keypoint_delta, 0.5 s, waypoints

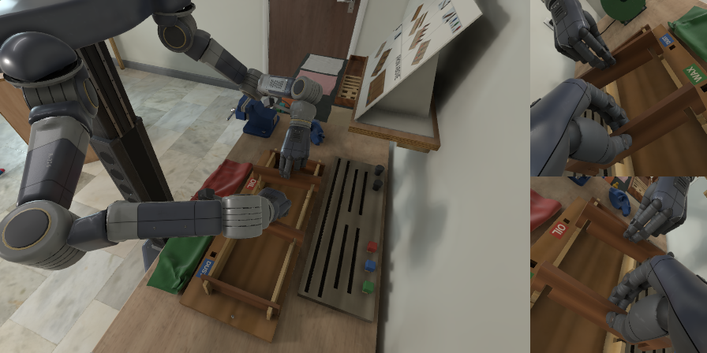R 11 560 370, 4 100 8, 43 -9 90, 3, tips 15 37 124, 22 56 125, 6 56 125, -10 43 56, -22 42 51. L 71 560 533, -3 99 -14, 26 14 96, 3, tips 16 -38 124, 23 -57 125, 9 -56 125, -10 -43 56, -22 -42 51. Base. Camera 720, 1 74 68, 100 -1 0

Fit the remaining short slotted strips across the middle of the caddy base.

R493512502499499504492500498t503527488i498486494m499487493r500499500l501500500 L491512494495499496494500506t503473488i498512495m496516491r500501500l500500500 B500500500
